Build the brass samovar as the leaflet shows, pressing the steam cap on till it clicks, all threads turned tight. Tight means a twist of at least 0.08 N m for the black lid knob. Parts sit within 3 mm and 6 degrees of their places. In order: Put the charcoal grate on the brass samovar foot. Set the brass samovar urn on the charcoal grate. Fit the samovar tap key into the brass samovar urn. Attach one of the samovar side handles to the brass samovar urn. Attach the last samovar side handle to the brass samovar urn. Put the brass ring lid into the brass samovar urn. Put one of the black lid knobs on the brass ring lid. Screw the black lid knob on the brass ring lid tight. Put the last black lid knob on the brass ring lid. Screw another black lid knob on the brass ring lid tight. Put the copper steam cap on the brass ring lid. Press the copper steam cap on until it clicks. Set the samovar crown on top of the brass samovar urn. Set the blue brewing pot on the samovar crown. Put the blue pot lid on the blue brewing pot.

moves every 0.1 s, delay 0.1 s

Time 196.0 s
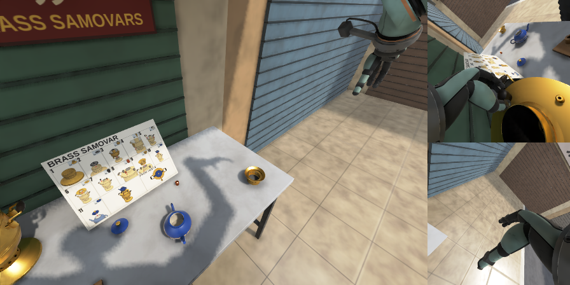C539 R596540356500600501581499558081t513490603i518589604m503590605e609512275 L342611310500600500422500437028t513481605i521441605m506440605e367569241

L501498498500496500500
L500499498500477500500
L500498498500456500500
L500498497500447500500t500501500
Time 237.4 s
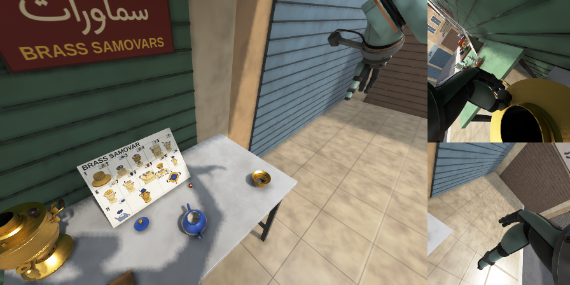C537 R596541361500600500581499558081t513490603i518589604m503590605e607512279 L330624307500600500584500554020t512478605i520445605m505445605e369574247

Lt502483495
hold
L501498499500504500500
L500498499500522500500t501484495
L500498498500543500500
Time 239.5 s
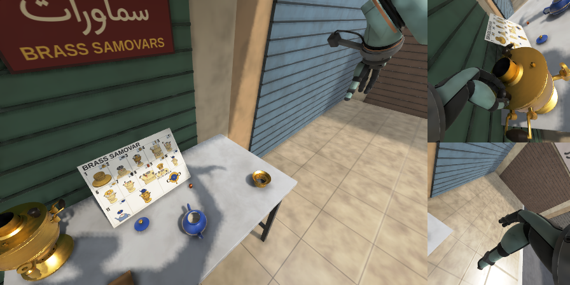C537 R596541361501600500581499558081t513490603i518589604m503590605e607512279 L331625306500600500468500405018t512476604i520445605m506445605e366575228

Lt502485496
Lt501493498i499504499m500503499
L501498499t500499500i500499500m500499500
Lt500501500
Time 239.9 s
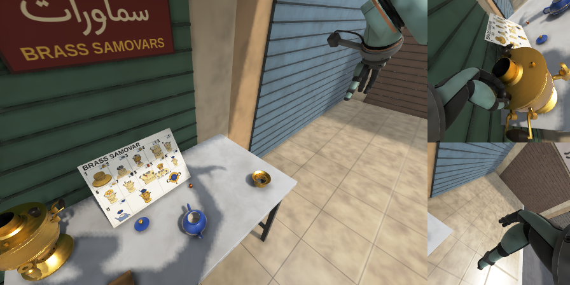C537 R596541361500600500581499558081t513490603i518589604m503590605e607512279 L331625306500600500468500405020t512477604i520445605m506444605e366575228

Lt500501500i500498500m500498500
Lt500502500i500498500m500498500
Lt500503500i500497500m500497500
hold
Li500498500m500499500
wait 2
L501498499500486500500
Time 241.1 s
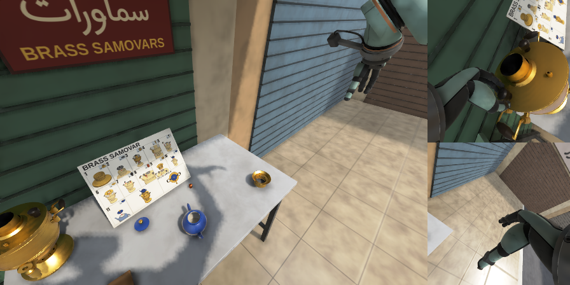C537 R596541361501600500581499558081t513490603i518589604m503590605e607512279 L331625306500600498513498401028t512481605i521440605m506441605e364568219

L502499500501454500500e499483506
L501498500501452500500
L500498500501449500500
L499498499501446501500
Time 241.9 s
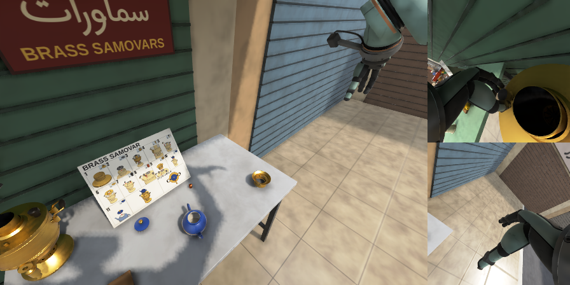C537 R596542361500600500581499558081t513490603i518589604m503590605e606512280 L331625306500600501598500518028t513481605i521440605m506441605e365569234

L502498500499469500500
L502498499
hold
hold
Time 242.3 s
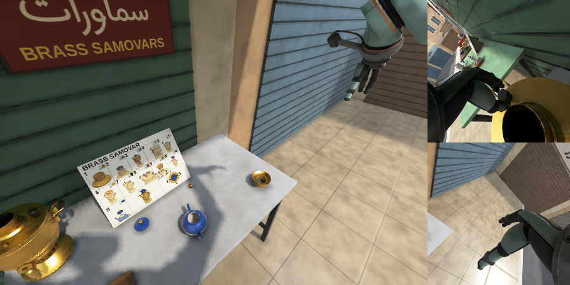C537 R596542361500600500581499558081t513490603i518589604m503590605e607512279 L331624306500600500585500553027t512480604i521440605m506441605e368573245

Lt500497500i499503500m500502500
Lt500495500i499505500m500505500
Lt500495500i500505500
Lt500495500i500505500m500505500
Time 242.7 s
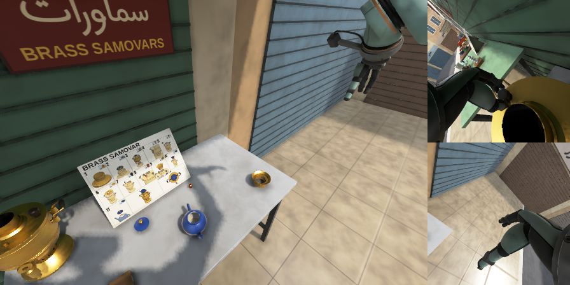C537 R596542361500600500581499558081t513490603i518589604m503590605e606512279 L331625306500600500585500553022t513478605i520443605m506444605e368573246

Lt500499500i500501500m499500500
Lt501493498i499504499m499503499
Lt501487496i499506498m500505498
Lt501483494i499508497m500507497
Lt501485495
Lt501484495i499509497m500508497
L500498499500503500500
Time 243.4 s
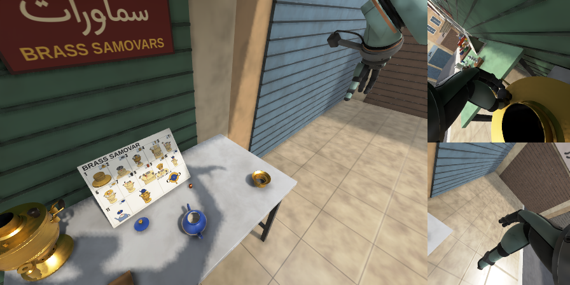C537 R596542361500600500581499558081t513490603i518589604m503590605e606512279 L331625306500600500585500553018t513476604i520445605m505445605e368573246

L500498499500522500500
L501498498500543500500
L501498498501552500500
L501498498501554500500
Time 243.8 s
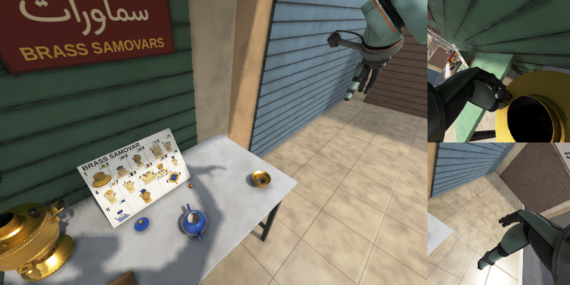C537 R596542361500600500581500558081t513490603i518589604m503590605e607512279 L331625306500600500597500523018t513476604i521445605m506446605e366571237

L501498499500554500500
L501498500500554500500
L501499500500552499500
L501498499501549499500
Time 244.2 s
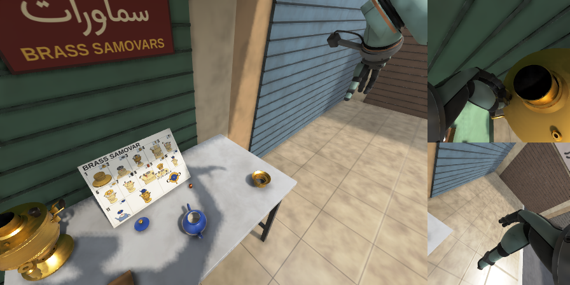C537 R596541361500600500581499558081t513490603i518589604m503590605e607512280 L331625306500600499589500454018t513476604i521445605m506446605e363561223

L501498499501547500500
L500498500501545500500e503533496
L500498499501546500500
L500498499500550500500
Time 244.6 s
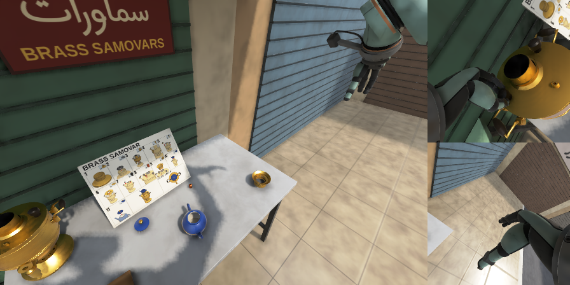C537 R596542361500600500581499558081t513490603i518589604m503590605e606512280 L331625306500600499527499404018t512476604i521445605m506446605e364564218

L502498499501545500500
L505498498501525500500
L505498497500508501500
Lt503484495
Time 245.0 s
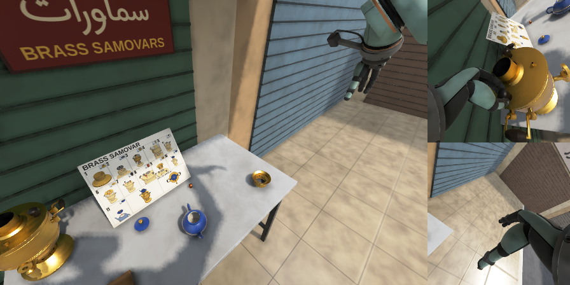C537 R596541361501600500581499558081t513490603i518589604m503590605e607512279 L332625306501600500469501405018t512476604i521446605m506446605e366575227

hold
hold
hold
Lt502490498i499505499m500504499
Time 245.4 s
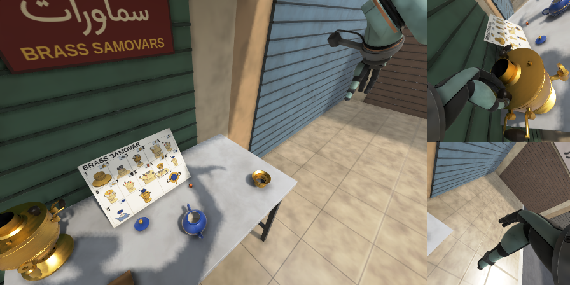C537 R596541361500600500581499558081t513490603i518589604m503590605e607512280 L332625306500600500468500405018t513476604i521446605m506446605e366575227

Lt500498500i500501500m500501500
L502498499t500501500i500499500m500499500
Li500498500m500498500
Lt500501500i500498500m500497500
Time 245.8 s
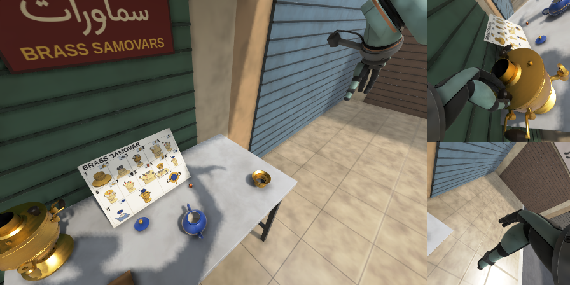C537 R596541361500600500581499558081t513490603i518589604m503590605e607512280 L332625305500600500468500405020t513478605i521445605m506446605e366575227

Lt500502500i500497500m500497500
hold
hold
Li500498500m500499500
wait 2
Li500498500
L501498499500492500500i501498500
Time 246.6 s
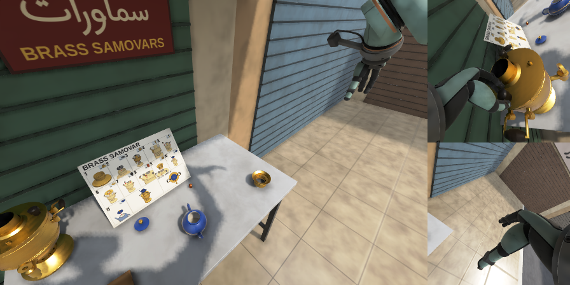C537 R596541361500600500581499558081t513490603i518589604m503590605e607512280 L332625305500600500468500405026t512480605i520442605m506441605e366575227

L500498499499470500500
L500498499499454500500
L502497498501451501500t500501500i499500500
L504497499501453501500m500499500e497462494
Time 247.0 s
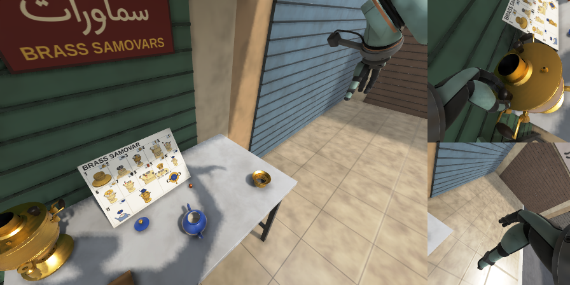C537 R596541361501600500581499558081t513490603i518589604m503590605e607512279 L331625305500600498517498401027t512480605i521440605m506441605e364569219

L504498500501454499500
L501499501501453499500
L499498500501450501500
L499497499501448501500
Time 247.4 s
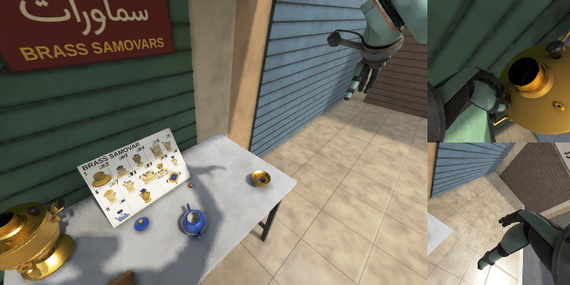C537 R596541361500600500581499558081t513490603i518589604m503590605e606512280 L332625305501600499577499436028t512481605i520441605m506440605e363558220

L499497499500446501500
L500498499500445500500
L502498500500446500500
L502499500499446500500
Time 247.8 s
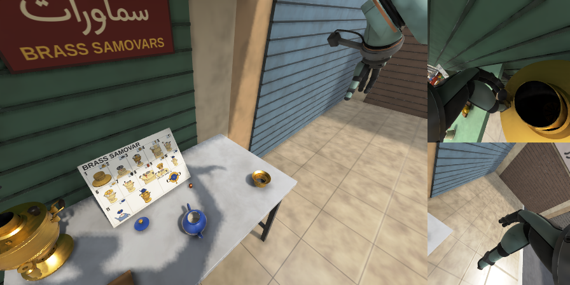C537 R596541361500600500581499558081t513490603i518589604m503590605e606512279 L332624305500600501599499512028t512481605i520441605m506440605e364568231

L502498500499462500500
L502498500499485500500
L502499498
hold
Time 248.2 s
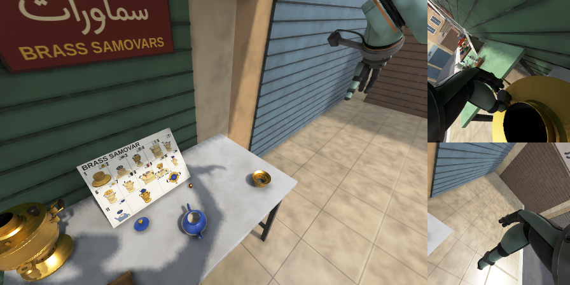C537 R596541361500600500581499558081t513490603i518589604m503590605e606512279 L332624305500600500585500553028t512481605i520441605m506440605e368573244

Lt501501500
hold
hold
L501499500
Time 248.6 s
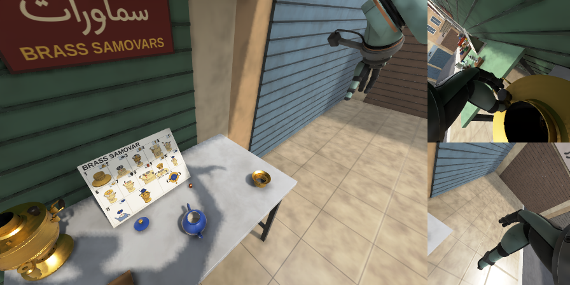C537 R596541361500600500581499558081t513490603i518589604m503590605e606512279 L332624305500600500585500553028t512481604i520441605m506440605e368573245

L501499500500499500500
hold
hold
L500499499t501496500i500502500m500504500
L500499498t501495500i500503500m500505500
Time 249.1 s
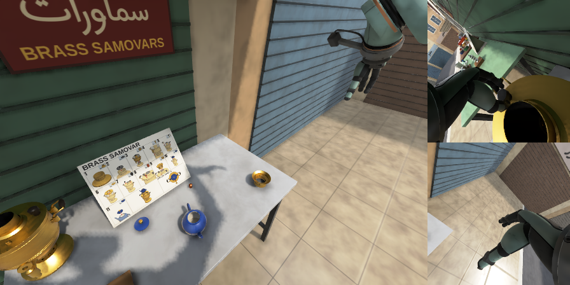C537 R596541361500600500581499558081t513490603i518589604m503590605e606512280 L332624305500600500584500554027t512480604i520441605m506440605e368573245

Li500503500m500505500
L500498498t500501500i500503500m500505500
Li500503501m499500500
L500498498500504500500i500504501
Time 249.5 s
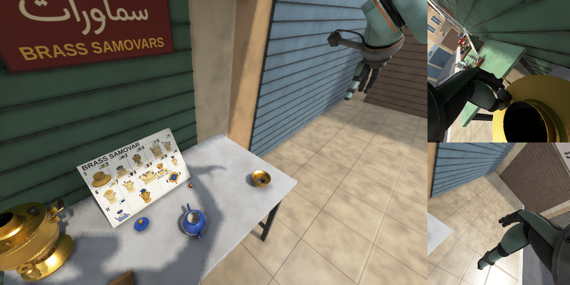C537 R596541361500600500581499558081t513490603i518589604m503590605e606512279 L332624305500600500584500554021t512478605i520444605m506445606e368573244

L500499499500523500500i500505500
L501499499500543500500i500507500
L501498498500552500500t501493499i499504499m500503499
L501497498501554500500t501486497i499505498m500506498
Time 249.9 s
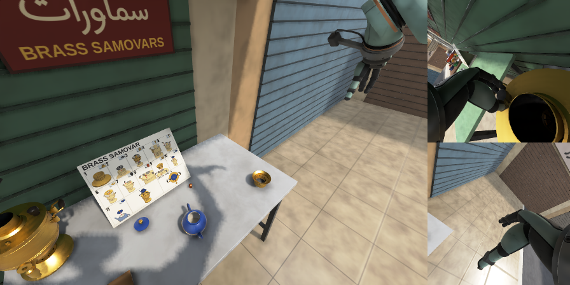C537 R596541361500600500581499558081t513490603i518589604m503590605e607512279 L331625305500600500595500532022t513480605i520447606m505444605e366571236

L501497498501554500500t501481495i498508497m500508497
L501498499500554500500t501483495i499509497
L501498500500552499500t500483495i498511496m500508497
L501498500501549499500
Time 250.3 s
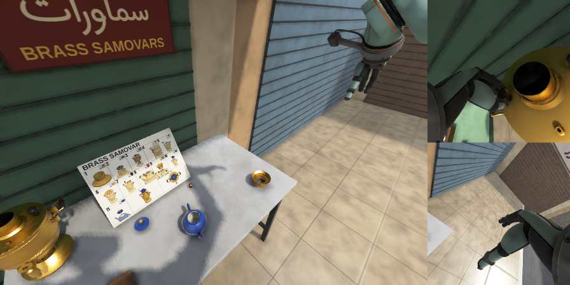C537 R596541361500600500581499558081t513490603i518589604m503590605e606512280 L332625305500600499583500445018t513477604i520447606m505446605e363560221

L500497499501546500500
L499496499501545500500e502531496
L499497499501546500500e504548505
L500498498501550500500
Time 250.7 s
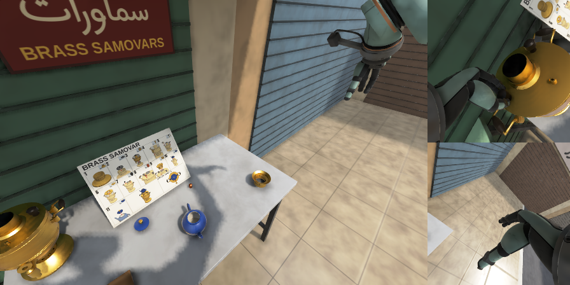C537 R596541361500600500581499558081t513490603i518589604m503590605e606512279 L332625305500600499527499404018t513477605i520447606m505447605e364563217

L502498499501545500500
L503498498501525500500
L503497497
L503497497499501501500t500488497i499508498m500505499
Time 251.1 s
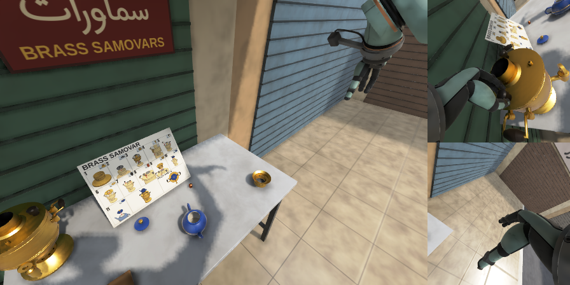C537 R596541361501600500581499558081t513490603i518589604m503590605e607511279 L332625305501600501469501405018t513477605i520447606m505447605e366575225

hold
Lm500505498
Lm500506498
hold
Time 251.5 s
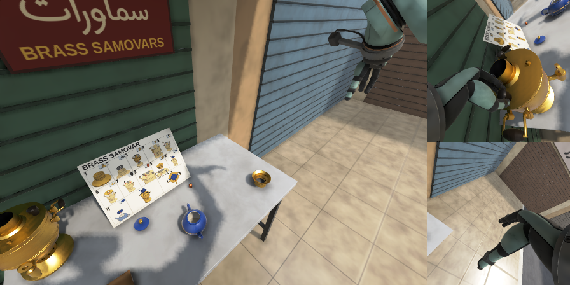C537 R596541361500600500581499558081t513490603i518589604m503590605e606512279 L332625304500600500468500405018t513477605i520447606m505446605e365575225

hold
L501496498
hold
hold
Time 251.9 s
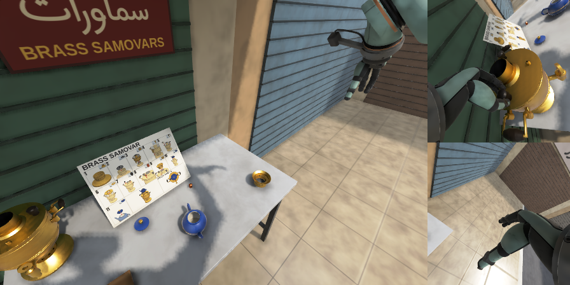C537 R596541361500600500581499558081t513490603i518589604m503590605e607512279 L332625304500600500468500405018t513477605i520447606m505446605e366575225

Lt500490497i499507498m500505498
Lt500496499i500503499m500502499
Lt500501500i500499500m500499500
Lt500501500m500499500
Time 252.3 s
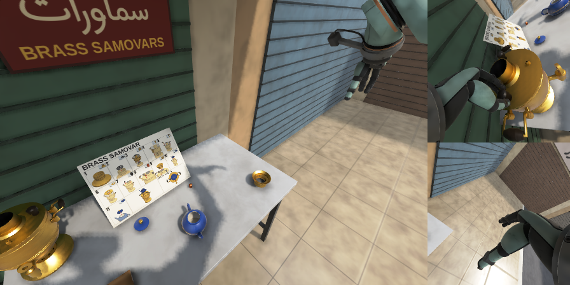C537 R596541361500600500581499558081t513490603i518589604m503590605e607512279 L332624304500600500468500405019t513478605i521447606m506446605e366575225

Lt500502500i499498500m500498500
Lt500502500i500498500m500498500
Lt500504500i500495500m500496500
Lt500502500i500495499
hold
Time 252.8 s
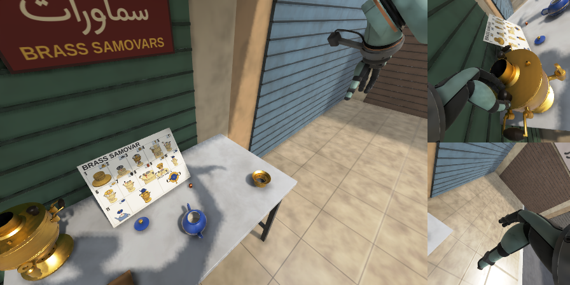C537 R596541361500600500581499558081t513490603i518589604m503590605e606512279 L332624304500600500468500405027t513482605i521442606m506442606e365575225

hold
L501498499500498500500i500499500
L500498499500481500500t500499500
L500498499500460500500
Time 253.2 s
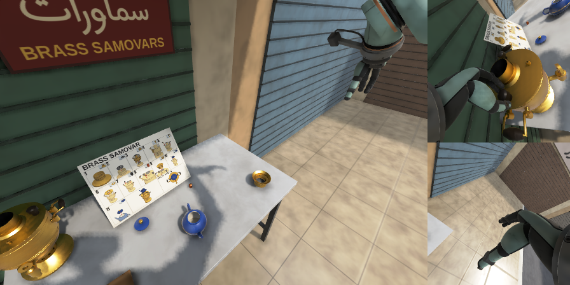C537 R596541361500600500581499558081t513490603i518589604m503590605e607512279 L332624304500600499473499404029t513482605i520440605m506440606e365574225

L501497498500452500500
L503497498501454500500
L504499499501456500500
L503499500500455500500
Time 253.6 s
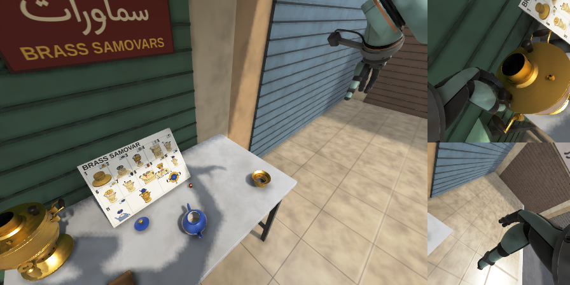C537 R596541361500600501581499558081t513490603i518589604m503590605e606512280 L332624304500600499540499409028t513481605i520440605m506440606e363560216

L500498501501452500500
L499497500501449501500
L499497499501447501500
L500497499500445500500
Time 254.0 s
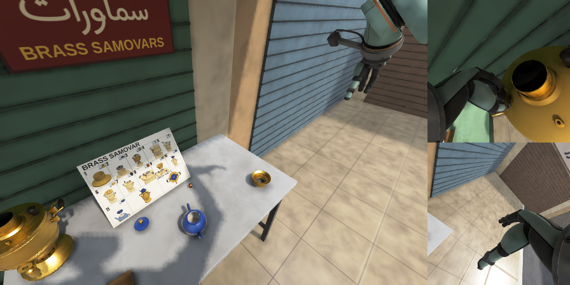C537 R596541361500600500581499558081t513490603i518589604m503590605e606512279 L332624304500600500591500460028t513481605i520440605m506440606e363558221

L501498499500445500500
L501499500499446500500
L502499500499451500500
L503498501499471500500
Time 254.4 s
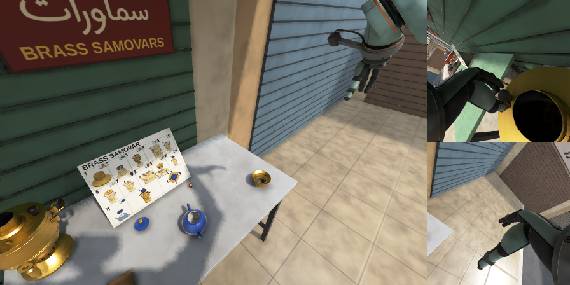C537 R596541361500600500581499558081t513490603i518589604m503590605e606512279 L332624304500600501592500539028t513481605i520440605m506440606e365570237

hold
hold
hold
hold
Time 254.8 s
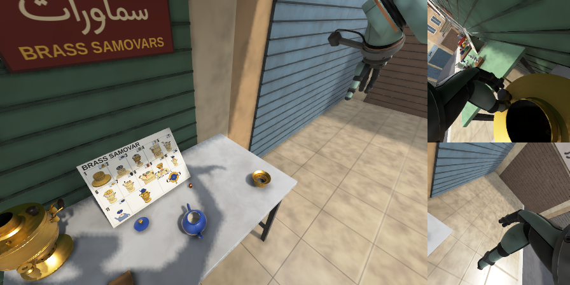C537 R596541361500600500581499558081t513490603i518589604m503590605e607511279 L332624304500600500585500553028t513481605i520440605m506440606e367572243

hold
L500499500
L500500500
L501499499
